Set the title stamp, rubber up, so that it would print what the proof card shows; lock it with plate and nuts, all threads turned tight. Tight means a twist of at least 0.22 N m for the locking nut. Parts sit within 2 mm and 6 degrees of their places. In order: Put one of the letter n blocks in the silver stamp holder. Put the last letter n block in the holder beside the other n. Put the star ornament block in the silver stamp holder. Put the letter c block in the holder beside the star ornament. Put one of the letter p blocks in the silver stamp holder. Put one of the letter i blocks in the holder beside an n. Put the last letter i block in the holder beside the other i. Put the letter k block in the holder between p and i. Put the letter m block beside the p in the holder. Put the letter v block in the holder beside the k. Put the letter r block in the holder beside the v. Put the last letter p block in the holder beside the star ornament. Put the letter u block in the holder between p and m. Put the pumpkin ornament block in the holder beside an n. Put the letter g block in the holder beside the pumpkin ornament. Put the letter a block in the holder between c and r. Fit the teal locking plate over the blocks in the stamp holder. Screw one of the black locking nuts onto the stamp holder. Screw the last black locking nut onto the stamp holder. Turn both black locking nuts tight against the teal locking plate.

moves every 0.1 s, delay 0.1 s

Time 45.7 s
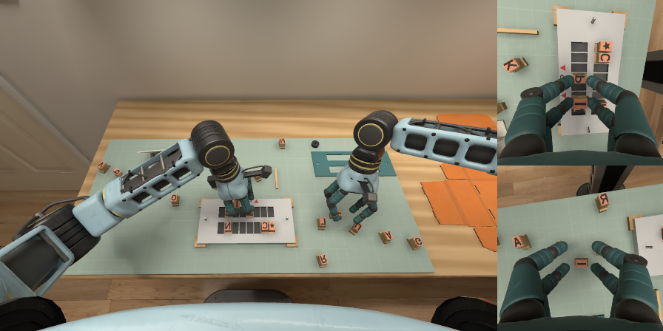C557 R561633301495591458401500512027t519478630i519521630m481521630r481479630e616554275 L499633307525596490502489401015t519516631i519485631m481483631r481517631e421596274 E500557

R498511499t500497501i500505501m500504501r500496501 L498513498m500508497
R499512499m500505502 L499509498
R499512499 L500506500r500490497
R499511500 L501503501
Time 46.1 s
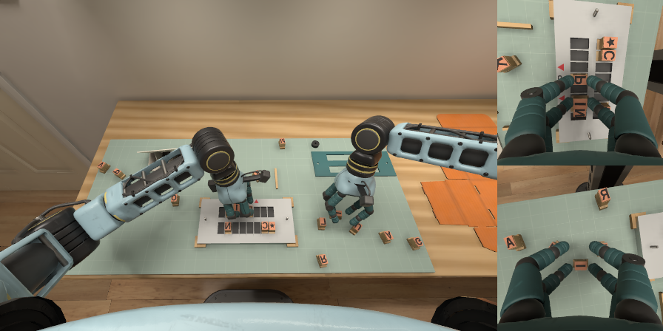C557 R561636300494591458401500513026t519478630i519520630m481520630r481480630e615555275 L498637307525596489502488401015t519516631i519485631m481483631r481517631e421597272 E500557

R499510499 L501502501502500498500m500509497
R499508499 L499501500504500494500
R499506499 L496502497507500489500r500490497
R499504499 L493504496509500484500
